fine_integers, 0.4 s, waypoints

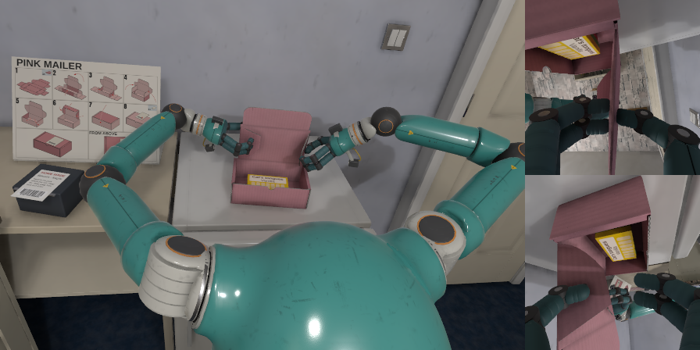R 486 -114 139, 36 68 -64, -89 46 -1, 48, tips 0 -34 131, 12 31 130, -12 31 131. L 574 8 140, -26 -94 -22, 93 -30 23, 3, tips 0 11 129, 12 -9 131, -12 -10 127. Base. Camera -294 237 627, 80 -25 -55, -22 -97 11
48559,-11380,13874,-12087,19927,5578,4810,0,-3422,13066,1151,3103,13020,-1152,3092,13050,57353,778,14037,16720,9925,-11176,322,0,1104,12930,1152,-906,13148,-1151,-950,12715,0,0,0

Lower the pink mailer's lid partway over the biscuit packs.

46796,-10937,12137,-12120,20014,5570,4826,0,-3394,13106,1151,3054,13007,-1151,3041,13042,55716,1101,13102,17685,7680,-9323,0,0,-49,12264,1152,121,12569,-1151,-109,12209,0,-4,-2
